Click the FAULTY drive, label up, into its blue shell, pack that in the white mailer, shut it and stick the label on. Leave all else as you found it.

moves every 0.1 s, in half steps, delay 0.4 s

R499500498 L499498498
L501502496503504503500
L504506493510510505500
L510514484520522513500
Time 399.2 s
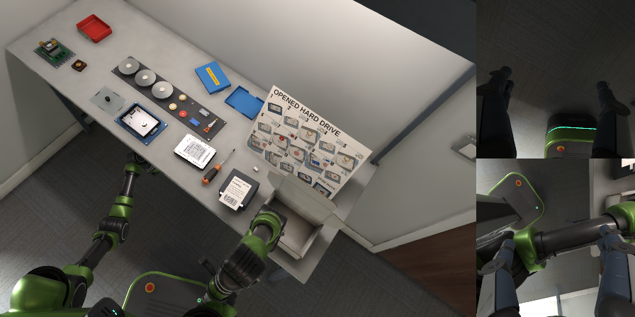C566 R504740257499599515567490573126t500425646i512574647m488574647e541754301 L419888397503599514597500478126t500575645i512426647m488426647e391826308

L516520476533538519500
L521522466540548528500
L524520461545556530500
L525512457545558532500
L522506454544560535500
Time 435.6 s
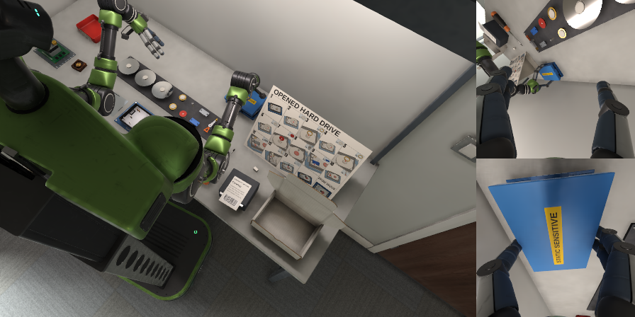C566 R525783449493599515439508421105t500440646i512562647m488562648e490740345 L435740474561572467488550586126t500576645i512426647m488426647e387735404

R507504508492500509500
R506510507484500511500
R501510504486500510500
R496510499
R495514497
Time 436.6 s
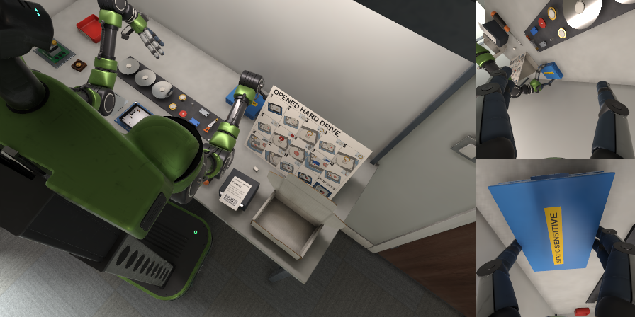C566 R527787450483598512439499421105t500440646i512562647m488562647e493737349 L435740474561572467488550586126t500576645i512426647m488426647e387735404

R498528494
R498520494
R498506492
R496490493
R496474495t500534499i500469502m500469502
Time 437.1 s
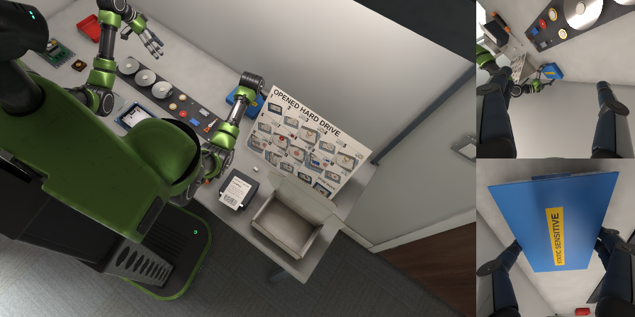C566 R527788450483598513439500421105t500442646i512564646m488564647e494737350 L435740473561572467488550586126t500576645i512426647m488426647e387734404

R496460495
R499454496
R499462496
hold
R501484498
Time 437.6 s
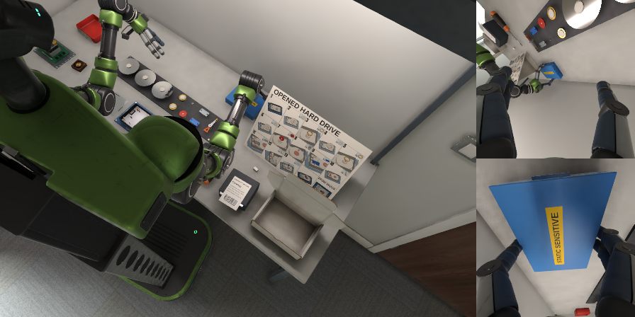C566 R527787450483598511439498421105t500441646i512563647m488563647e493738349 L435740474561572467488550586126t500576645i512426647m488426647e387735405

hold
hold
R499494498
hold
R499488498
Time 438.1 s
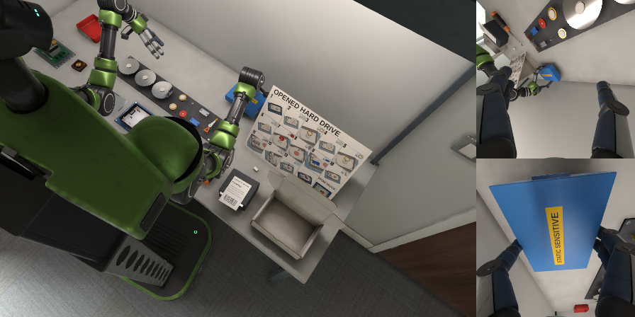C566 R527782450483598512439499421105t500441646i512563647m488563647e493737349 L435740474561572467488550586126t500576645i512426647m488426647e387735404

R499480498
R492460500499498498500
R481442499499496496500
R465412494496498495500
R449390484494502493500
R443370469494510495500 L499498496
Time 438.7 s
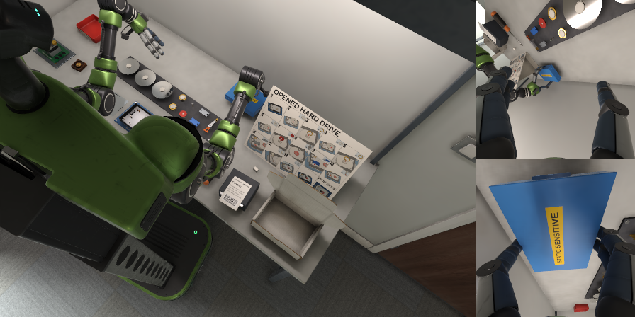C566 R527780450483598512439499421105t500441646i512563647m488563647e493737349 L435740474561572467488550586126t500576645i512426647m488426647e387735404

R442364453495518497500
R448362438498526501500
R454366430501530504500
R460376430504532505500
R466390435506532505500
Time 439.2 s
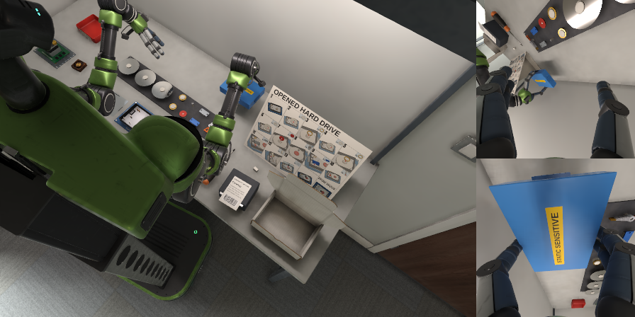C566 R519762448487599509438499421105t500441646i512563647m488563647e490737351 L435740474561572467488550586126t500576645i512426647m488426647e387735404

R475418451504524505500
R484448467503516503500
R492474481
hold
hold
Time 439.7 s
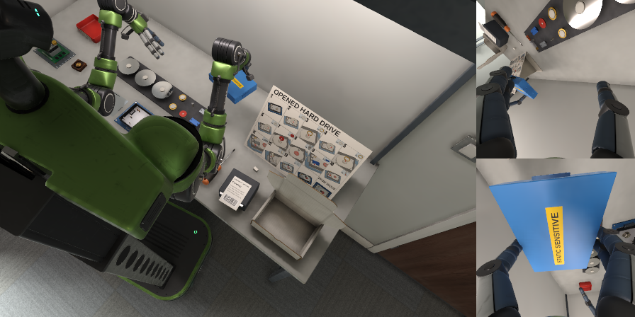C566 R509735435488598514423500436105t500441646i512563647m488563647e487736353 L435740474561572467488550586126t500576645i512426647m488426647e387735404

hold
hold
R499488498e502490506 L499492496e501490504
R499476498e501478504 L499478496e501478504
R499460498e503462503 L499462498e501462504
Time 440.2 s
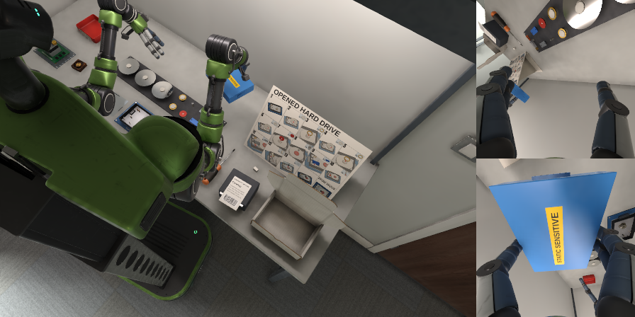C566 R507729432488598516419499442105t500441646i512563647m488563647e486736353 L435740474561572467488550586126t500576645i512426647m488426647e387735404

R501446496e504450505 L499448498e502450506
R501432496e503442511 L501436496e502444508
R501434496e503442510 L501438496e502444506
R499436496e502442508 L501440496e502444506
R499442496e501444504 L499446498e501444504
R499444498e503444503 L499446498e501444504
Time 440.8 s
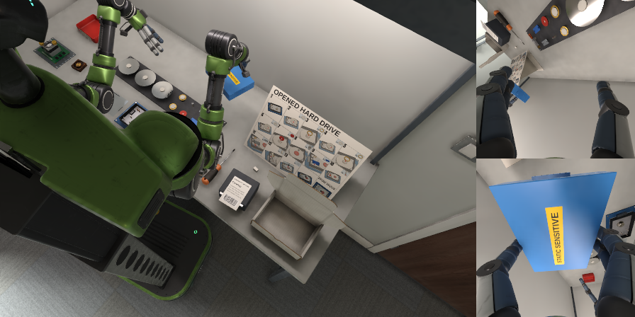C566 R507724432488598516419499442105t500441646i512563647m488563647e486731354 L435734474561572467488550586126t500576645i512426647m488426647e387730405

R501442498e503444503 L499444498e501444504
R501444496e503444503 L499446496e501446504
R501442496e503446503 L499446496e501446504
R499444496e501446504 L499448496e501446502
R499444496e501446504 L501446496e501446504
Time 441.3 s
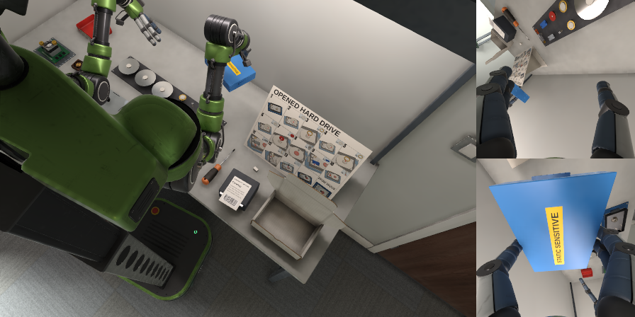C566 R507711432488598516419499442105t500441646i512563647m488563647e486719355 L435722474561572467488550586126t500576645i512426647m488426647e387718405

R499444496e501446504 L501448496e501446504
R501452496e502450499 L501454496e500448500
R501464496e501458496 L499468498e499456498
hold
L499494496
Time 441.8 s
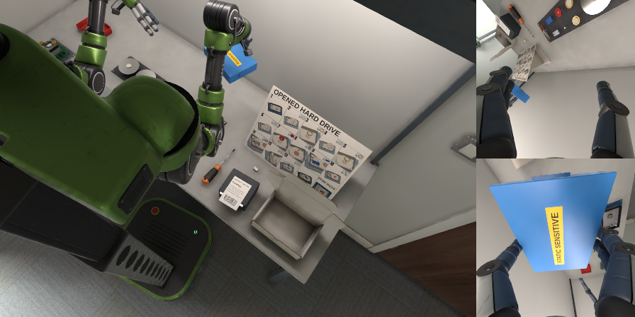C566 R507699432488598516419499442105t500441646i512563647m488563647e486707355 L435710474561572467488550586126t500576645i512426647m488426647e387706405

hold
R499494498
hold
hold
hold
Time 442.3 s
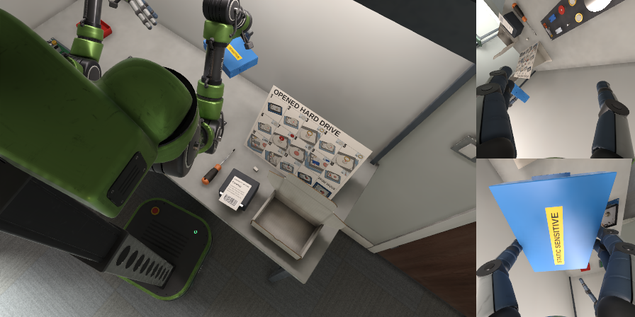C566 R507693432488598516419499442105t500441646i512563647m488563647e486700353 L435704474561572467488550586126t500576645i512426647m488426647e387699404

B499499500
B496494498
B492487496
R503494491501500502500 B487480494
B482473492
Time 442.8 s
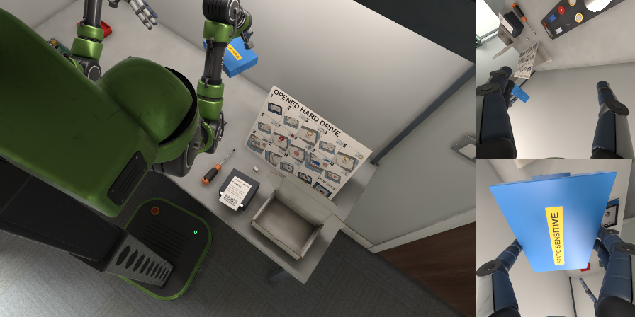C566 R507693432488598516419499442105t500441646i512563647m488563647e486700353 L435704474561572467488550586126t500576645i512426647m488426647e387699404

B478466489
B474460487
R503494495 B470455486
B467450485
B465447484
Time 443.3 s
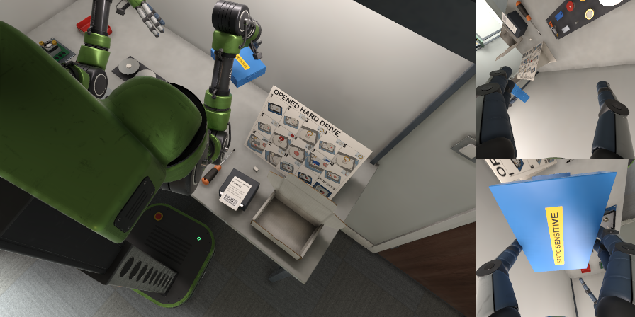C566 R515693420488598516418499443105t500441646i512563647m488563647e492701343 L444705464560572465490550586126t500576645i512426647m488426647e394699396

B464445482
B463444482
B462443482
B462443482
B463444482
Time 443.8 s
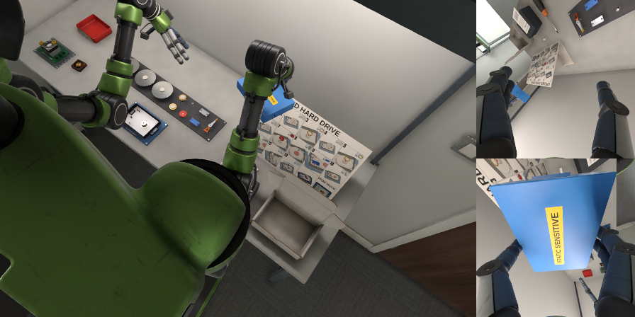C566 R537693386488598517414499448105t500441646i512563647m488563647e509700313 L469704434558572462495550586126t500576645i512426647m488426647e414699371

B465447483
B467450484
B469454485
B473459487
B477465489
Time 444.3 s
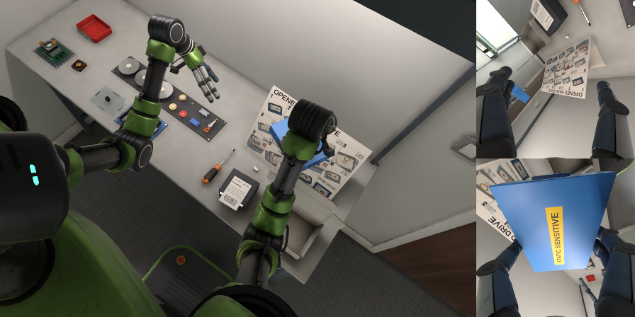C566 R561693344489598518411499454105t500441646i512563647m488563647e527700274 L496704397555572458501550587126t500576645i512426647m488426647e436699338

B481471491
B485478493
B491485496
B496493498
hold
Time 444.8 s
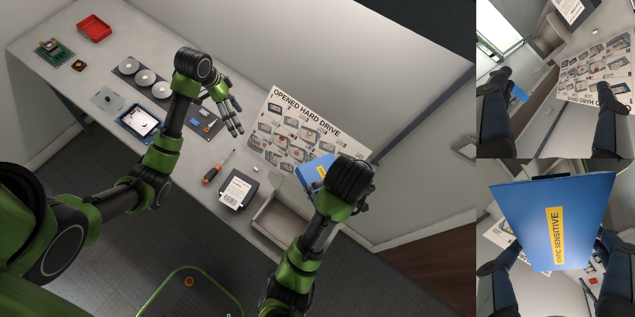C566 R576693313490598519409499459105t500441646i512563647m488563647e539700243 L514704368553572456505550587126t500576645i512426647m488426647e452699312

hold
hold
hold
hold
hold
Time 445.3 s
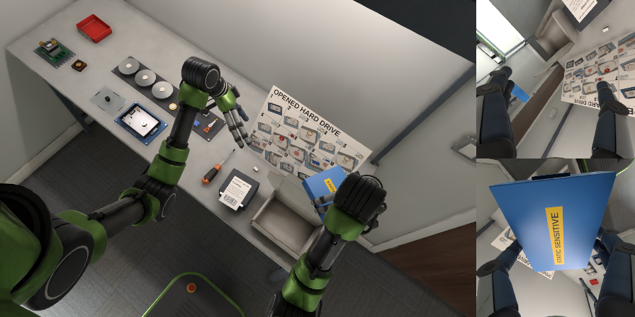C566 R579693306491598519408499460105t500441646i512563647m488563647e542700234 L518704362553572455506550586126t500576645i512426647m488426647e456699305

hold
hold
hold
hold
hold
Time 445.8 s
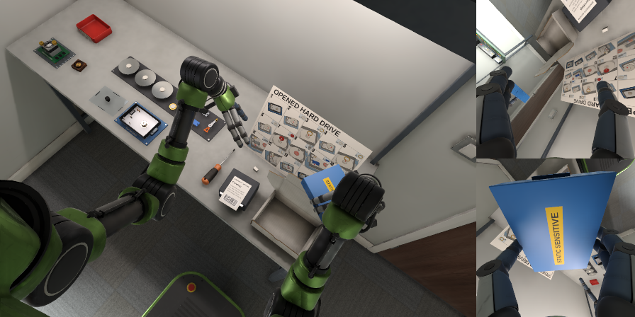C566 R579693306491598519408499460105t500441646i512563647m488563647e542700234 L517704362553572455506550586126t500576645i512426647m488426647e456699304

hold
R498498494
R489510491500494500500
R475530487498486501500
R453564476496472501500
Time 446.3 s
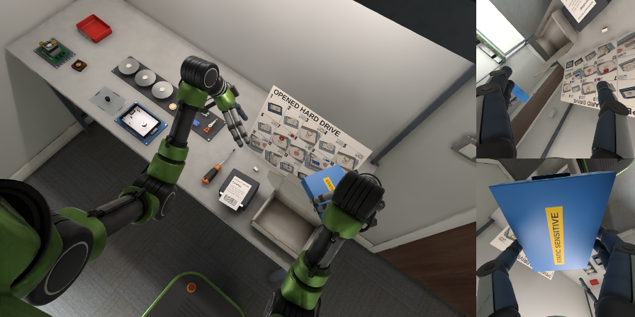C566 R579693307491598518408499460105t500441646i512563647m488563647e542700234 L517704363553572455506550586126t500576645i512426647m488426647e456699304

R434594470494460500500
R425622464492454502500
R427636466492456502500
R439648472495462504500
R451654483497468503500
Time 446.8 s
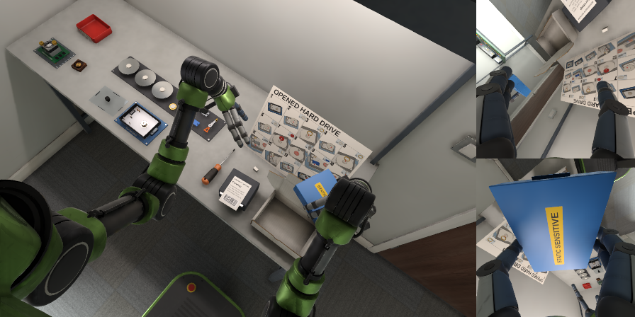C566 R574701304489598516413498450105t500441646i512563647m488563647e540703230 L517704363553572455506550586126t500576645i512426647m488426647e456699304

R467660493501474504500
R478660504505480503500
R493652517508486500500
R504634526510490499500
R509598524510494499500
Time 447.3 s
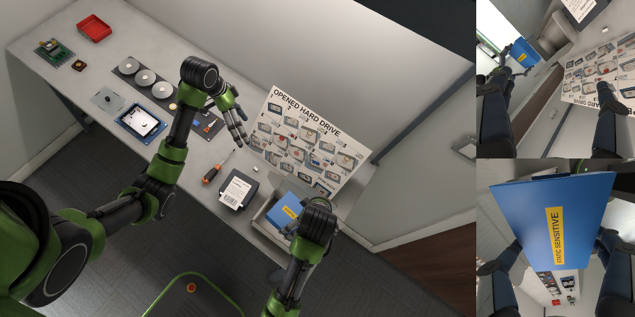C566 R559733299484598507432494427105t500441646i512563647m488563647e530711210 L517704363553572455506550586126t500576645i512426647m488426647e456699305

R510558518508496498500
R507524510
R503504503504500499500
hold
hold
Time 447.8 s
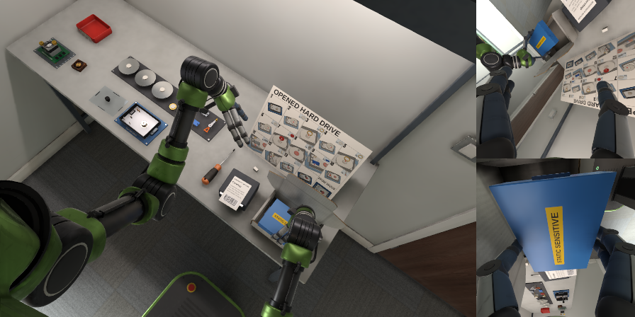C566 R559763304482598510439497420105t500441646i512563647m488563647e527713203 L517704363553572455506550586126t500576645i512426647m488426647e456699305

hold
hold
R503498503
R507502508
R513512515
R518520518
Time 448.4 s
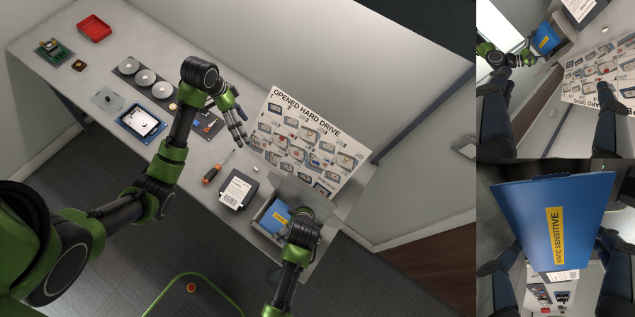C566 R559765305483598512440499420105t500441646i512563647m488563647e527713203 L517704363553572455506550586126t500576645i512426647m488426647e456699305

R515528516501500502500
R512534511
R506542505
R502546501t500535499i500471502m500470502
R502550499
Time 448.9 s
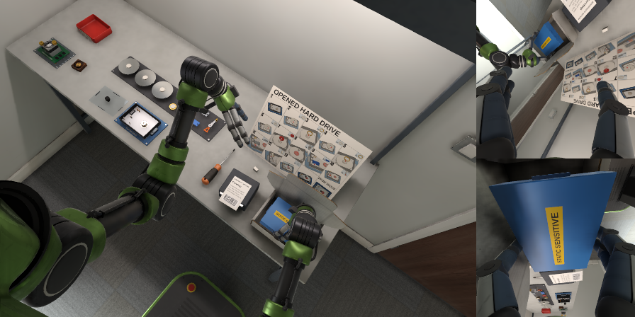C566 R561768307483598512440499420105t500441646i512563647m488563647e528712206 L517704363553572455506550586126t500576645i512426647m488426647e456699305

R502552499
R499546498
R499538496
R499528496
R499516496
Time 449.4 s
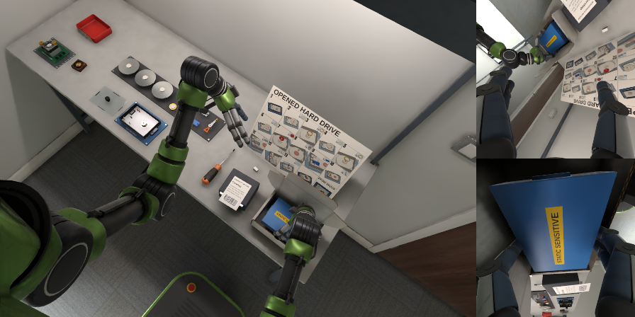C566 R563778309482598512440499420105t500442646i512564647m488563647e530712209 L517704363553572455506550586126t500576645i512426647m488426647e456699305

hold
hold
hold
R499498498
hold
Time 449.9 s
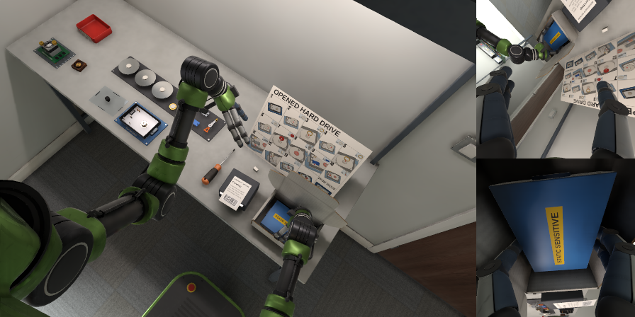C566 R563787309482598512440499420105t500442646i512563647m488563647e530711210 L517704363553572455506550586126t500576645i512426647m488426647e456699305

R499500498t500518501i500485502m500485502
Rt500499500i500499500m500499500
Rt500498500i500501500m500501500
Ri500502500m500502500
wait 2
R499496496
R499488496
R499474496
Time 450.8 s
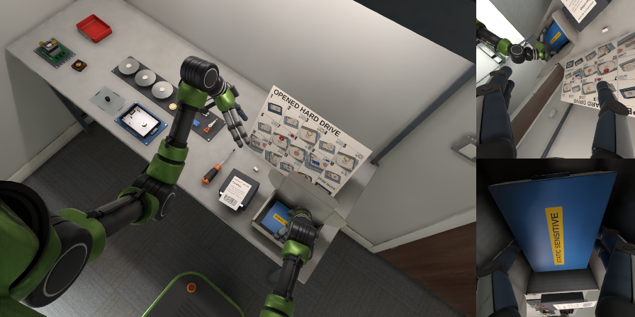C566 R563787309483598512440499420110t500439646i512566647m488566647e530711211 L517704363553572455506550586126t500576645i512426647m488426647e456699305

R499456498
R499438496
R496428493m500498500
R492426486t500497500i500498500
R484426475
R481436472t500497500
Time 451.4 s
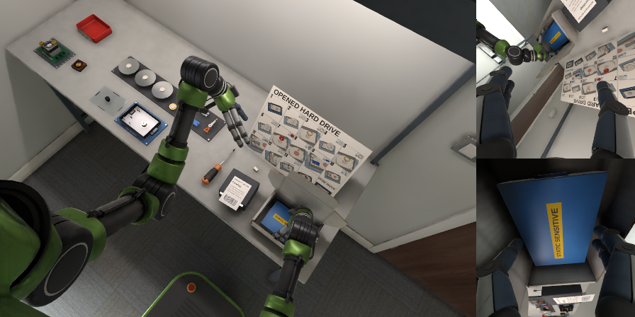C566 R563782309482598512440499420110t500439646i512566647m488566647e530711210 L517704363553572455506550586126t500576645i512426647m488426647e456699305

R482452474
R489470483
hold
hold
hold
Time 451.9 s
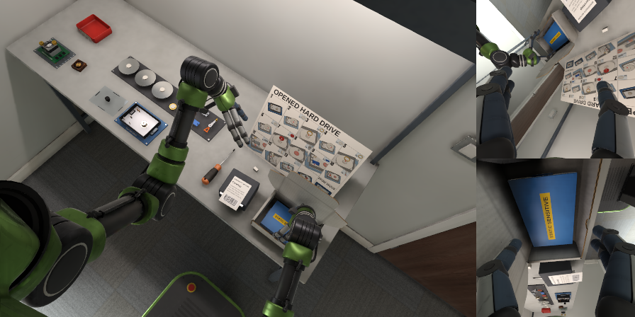C566 R560767306483598512440499420111t500436646i512564647m488564647e528713205 L517704363553572455506550586126t500576645i512426647m488426647e456699305

hold
R499498498
R506496492499502502500t500507500i500492500m500492500 L505506494t500491500i500508500m500508500
R515494481496510507500t500511500i500488500m500488500 L516520491498500501500t500487500i500512500m500512500
R537490462492524515500i500489500m500489500 L539546482494500502500i500511500m500511500
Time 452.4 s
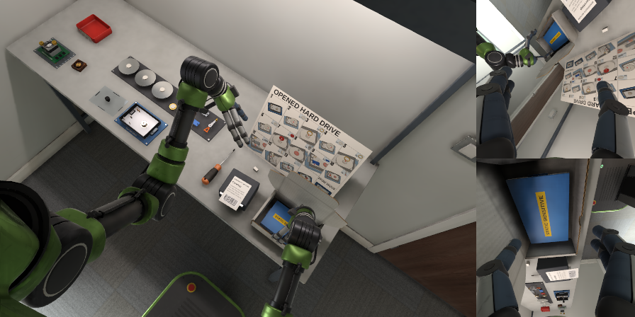C566 R559765304482598512440499420111t500436646i512564647m488564647e527713203 L517704363553572455506550586126t500576645i512426647m488426647e456699305

R561486438489540524500t500510500i500489500m500489500 L564574470492500502500t500490499i500510499m500510499
R585478422486552531500t500510500i500488500m500488500 L584600460493500504500t500489500i500511500m500510500
R601470418486562538500t500510500i500488500m500488500 L594614453493500504500t500488500i500511500m500511500
R614462428489566539500t500510500i500490500m500490500 L594618451t500488500i500512500m500512500
R623454444492566542500t500504500i500495500m500495500 L589612450499498502500t500489500i500511500m500511500
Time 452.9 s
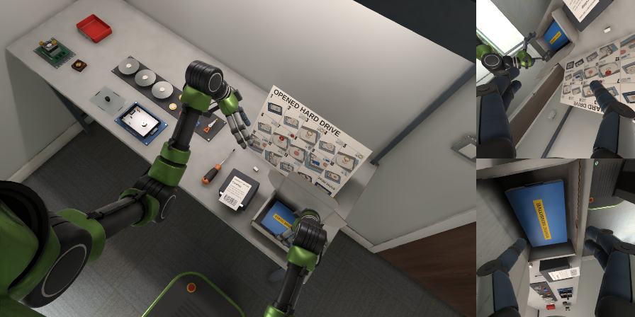C566 R563764300478597511433493426090t500445646i512553647m488553647e527713202 L521709361552571453506552585108t500563646i512438647m488438647e457699303

R623444478496558541500t500504500i500497500m500497500 L571592458t500488500i500511500m500511500
R618434523502546541500t500503499i500497500m500497500 L549564469t500496500i500502500m500502500
R601428564508530535500t500510498i500492499m500492499 L526536482t500485498i500511499m500511499
R575430588511516530500t500503500i500498500m500498500 Lt500499500i500501500m500501500
R546440584511506524500t500499500i500502500m500502500 Lt500486498i500511499m500511499
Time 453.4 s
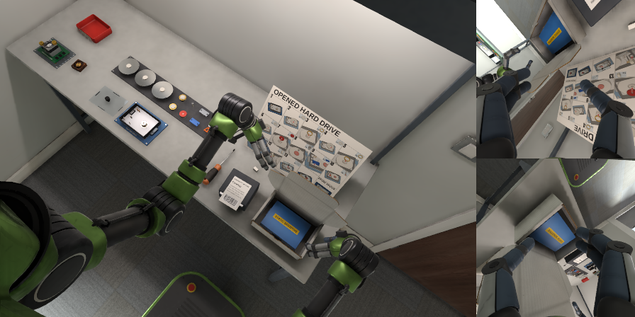C566 R585756285457588520413465464064t500458646i512539647m488539647e534712204 L541734351550571450504555583074t500546646i512455647m488455647e462702296

R523456562509502516500 Lt500503500i500499500m500500501
R508474535t500498500 Lt500503500i500499500m500499500
Ri500501500m500501500 Li500497500m500497500
hold
R498498499 L498498499501500502500
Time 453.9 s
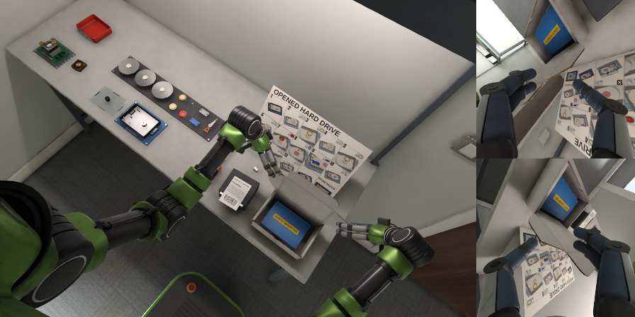C566 R604742299441573534419446476057t500462645i512536647m488536647e555703218 L546740348550571451504555583052t500533645i512464646m488464646e463702293

hold
hold
hold
hold
hold
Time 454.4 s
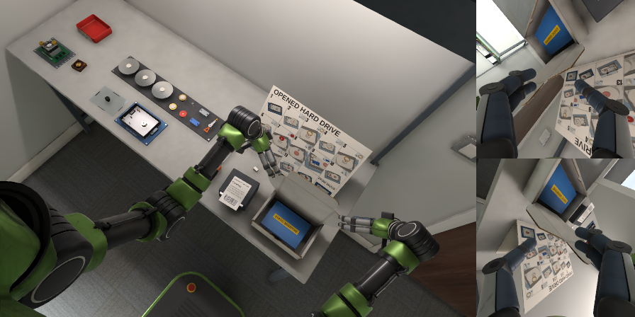C566 R604740302440571536420445476060t500461645i512538647m488538647e559700221 L546740348550571451504555584060t500539645i512462646m488462647e463703293

hold
R495498497 L496498499
hold
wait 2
R506500507497498503500 L504500507494500502500
R515502514492498507500 L509500516491500505500
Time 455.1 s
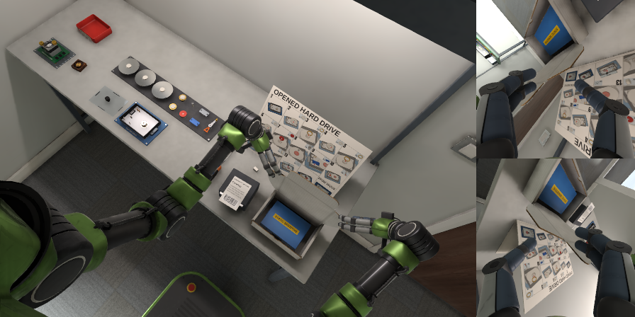C566 R604740302440572536420445476060t500461645i512538647m488538647e559701221 L546740348550572451503555584060t500539645i512462646m488462647e463702293

R516502520488498510500 L512502519488500508500
R513502521486500510500 L513502517486500510500
L509502510490498507500
R501498504495500504500
hold
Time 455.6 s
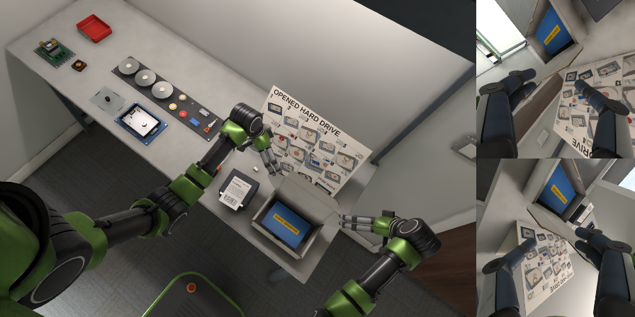C566 R606740303438571533422442477060t500461645i512538647m488538647e561699223 L546740349548571449502558582060t500539645i512462646m488462647e465701295

hold
hold
hold
hold
hold
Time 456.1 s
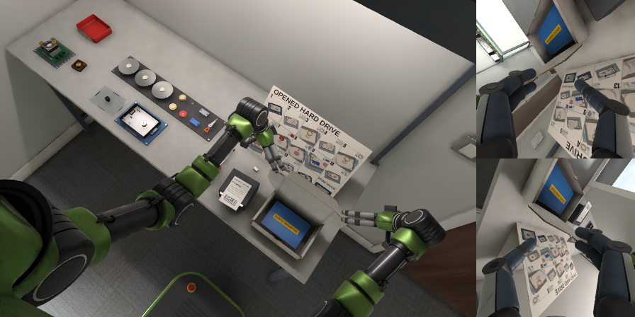C566 R607741306434570529425438480060t500461645i512538647m488538647e565694228 L548741351546570445499562578060t500539645i512462646m488462647e469697300

hold
R494496493503500497500 L493496492503500497500
R488496489508500493500 L489496484507500496500
R477500486510504493500 L486500475508498493500
R469506486508508493500 L490506467508494493500
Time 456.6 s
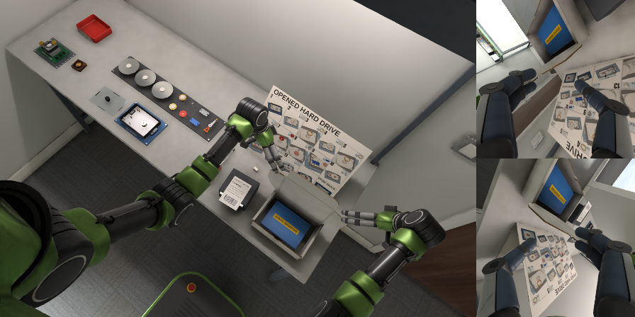C566 R607741306434570529425438480060t500461645i512538647m488538647e565694228 L548741351546570445499562578060t500539645i512462646m488462647e469697300

R463518494500514500500 L500520465500486500500
R461528503490520509500 L512528465488480508500
R464534511477532521500 L522534470474468516500
R466532512469544528500 L524532474464454519500
R469522507474556533500 L515524473462442513500
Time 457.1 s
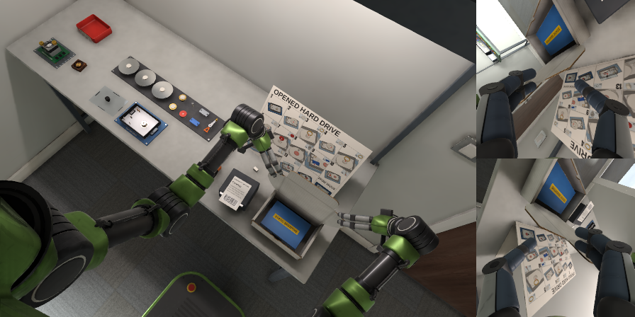C566 R604741304438571535421442479060t500461645i512538647m488538647e560699224 L547742347550571449499559581060t500539645i512462646m488462647e465701295

R468512497486564531500 L505512469465436502500
R467504487500568529500 L497504463472434490500
R465502481511570528500 L493500462477432480500
R466504485519568530500 L496502466479430471500
R471504488527568534500 L498504471477432465500t500499501
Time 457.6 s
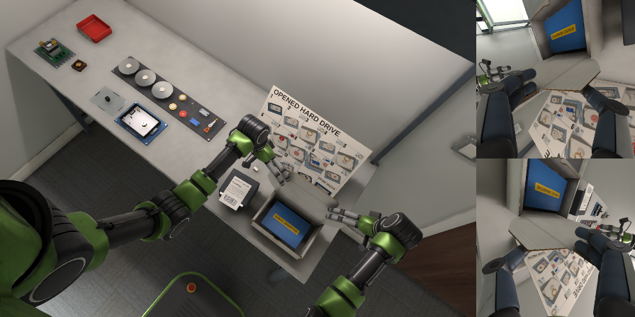C566 R597748307438565543432427512060t500461645i512538647m488538647e557700224 L551748341558566452470572562060t500539645i512462646m488462647e466702293

R479506492532562538500 L498506480475436457500t500498501
R487510491536556543500t500502500m500501500 L494508487471444450500m500499500
R499510490538548551500 L489510497465452446500
R507510488536540558500t500501501 L485510505457460446500
R516508491520536565500 L488508514446464460500
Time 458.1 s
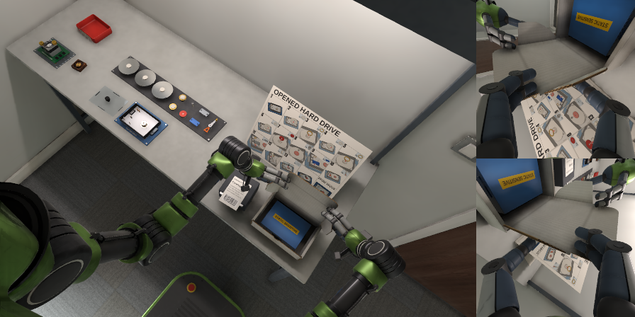C566 R591748304457546577461413530061t500460645i512538647m488537647e545709211 L550748335586546479460587529061t500540645i512462646m488463646e454710279

R520508498500530569500 L491508519435470478500
R521508506481524568500 L498508521428474497500
R519508509468520566500 L502508522428480509500
R517508514455514557500 L508508520430486525500t500501500
R511508517443508548500t500499500 L514508519436494538500t500502500
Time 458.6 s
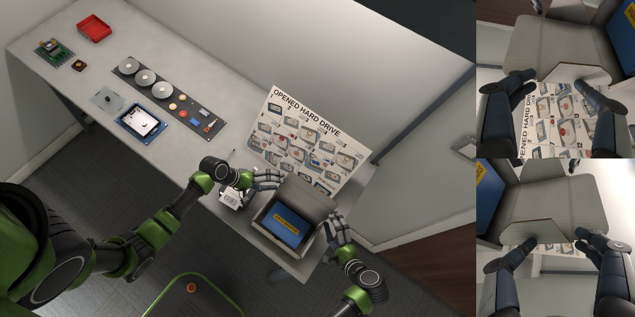C566 R592749303475513596508401515059t500462646i512538647m488538647e538712201 L548750336599513502487599489059t500538646i512462646m488462646e443713269

R509506522435498534500t500498500 L517506516446502550500t500503500
R503504524435490520500 L520504511460510554500
R494500523448476493500t500497500 L523500501488524552500
R482496518465460473500t500497500 L522496489513540542500t500503500
R473494508490448467500 L515494479527552521500t500503500
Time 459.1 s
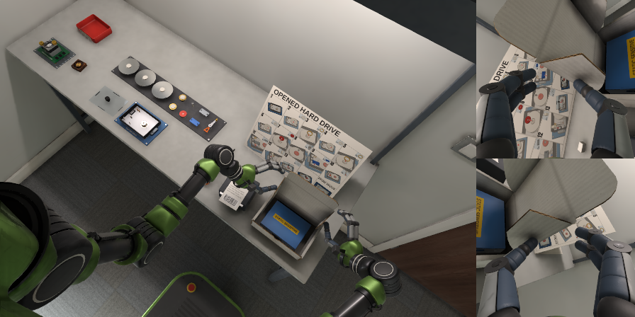C566 R596752305479531593551423537058t500463646i512538647m488538647e547709208 L549752341595531504477577441058t500537646i512462646m488462646e449711278

R468492499510440470500 L508492471532560501500t500503500
R467492493522436477500 L503492468530564487500
R466494489527434479500 L500494465530566481500
R460500479530436483500 L493500456526564475500
R453508468535442483500 L483508444527558471500t500499500
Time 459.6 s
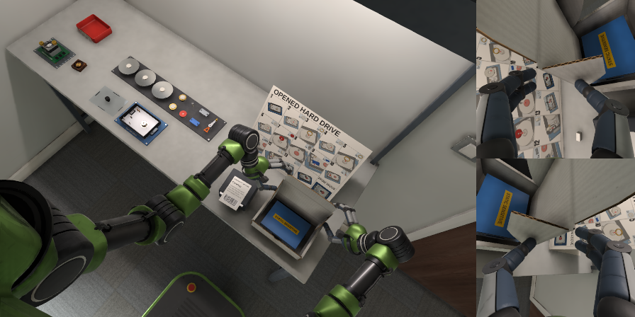C566 R594753308464558573532434568061t500460646i512538647m488538647e556702221 L553753340579559484442565451060t500539645i512462646m488462646e462704290

R449518455542454481500t500501499 L473520437532546467500
R448528445547468475500t500502499 L463530434540532465500t500498500
R451538440540472467500t500503500i500498500m500498500 L460538435544528474500t500497500i500502500m500502500
R455542440525474459500t500506500i500495500m500495500 L456542438547526488500t500494500i500505500m500505500
R466538448498476452500 L462538449543524516500
